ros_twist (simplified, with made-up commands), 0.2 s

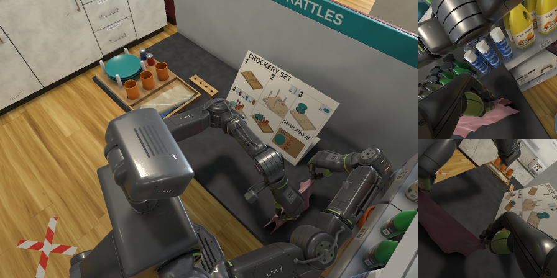R 574 -66 920, -1 -1 -100, -37 93 -1, 0, tips 15 40 125, 25 51 126, 6 53 126, -10 43 56, -22 42 51. L 388 -131 921, 0 -1 -100, -38 93 -1, 0, tips 14 -36 126, 24 -49 125, 5 -49 126, -10 -43 56, -22 -42 51. Base. Camera 55 -279 1753, 25 51 -82, 90 -44 0

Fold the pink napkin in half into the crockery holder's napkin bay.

right_twist: {linear: {x: -0.012, y: 0.031, z: 0.068}, angular: {x: 0.00, y: 0.00, z: 0.00}}
right_gripper: {position: 0.000}
right_thumb: {thumb_x: 0.000, thumb_y: 0.000, thumb_z: 0.000}
right_index: {index_x: 0.000, index_y: 0.000, index_z: 0.000}
right_middle: {middle_x: 0.000, middle_y: 0.000, middle_z: 0.000}
right_ring: {ring_x: 0.000, ring_y: 0.000, ring_z: 0.000}
right_little: {little_x: 0.000, little_y: 0.000, little_z: 0.000}
left_twist: {linear: {x: -0.012, y: 0.033, z: 0.065}, angular: {x: 0.00, y: 0.00, z: 0.00}}
left_gripper: {position: 0.000}
left_thumb: {thumb_x: 0.000, thumb_y: 0.000, thumb_z: 0.000}
left_index: {index_x: 0.000, index_y: 0.000, index_z: 0.000}
left_middle: {middle_x: 0.000, middle_y: 0.000, middle_z: 0.000}
left_ring: {ring_x: 0.000, ring_y: 0.000, ring_z: 0.000}
left_little: {little_x: 0.000, little_y: 0.000, little_z: 0.000}
cmd_vel: {linear: {x: 0.000, y: 0.000}, angular: {z: 0.00}}
